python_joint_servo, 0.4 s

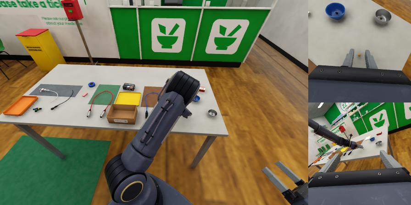R joints 33 31 1 118 76 72 46, 447 -182 214, 47 88 -7, 80 -46 -39, 110. L joints -14 58 -44 97 112 35 53, 622 249 39, 65 -23 -72, -33 -94 1, 30. Torso joints 518. Camera 34 52 733, 52 46 -72, 66 -76 0
right.servo_j([0.582, 0.533, 0.017, 2.064, 1.331, 1.264, 0.802])
right.gripper.move(0.110)
left.servo_j([-0.244, 1.010, -0.760, 1.686, 1.961, 0.618, 0.920])
left.gripper.move(0.030)
torso.move(0.518)

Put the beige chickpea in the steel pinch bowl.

left.servo_j([-0.219, 1.065, -0.742, 1.657, 2.018, 0.626, 0.876])
